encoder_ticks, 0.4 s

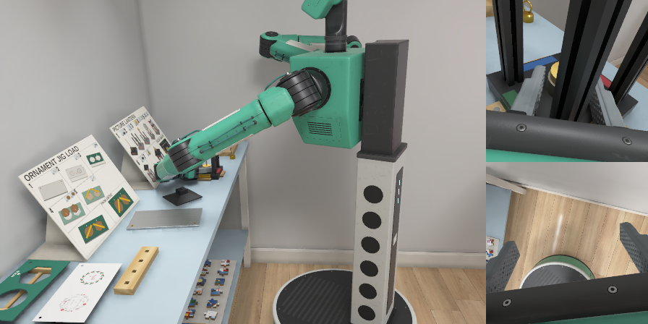R joints 105 2 77 143 91 94 -104, 229 -547 306, 30 -20 -93, -66 -75 -6, 110. L joints 60 29 -89 59 -21 71 -113, 609 61 33, -30 -94 -19, -95 30 0, 47. Torso joints 638. Base. Camera -455 1359 637, 52 -78 -33, -84 -54 -5
3241,2067,2927,3673,3083,3115,868,110,2726,2378,1038,2724,1814,2852,766,47,638,0,0,2048

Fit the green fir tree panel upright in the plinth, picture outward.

3241,2068,2927,3673,3083,3115,868,110,2794,2435,1033,2843,1824,2810,843,47,638,0,0,2048
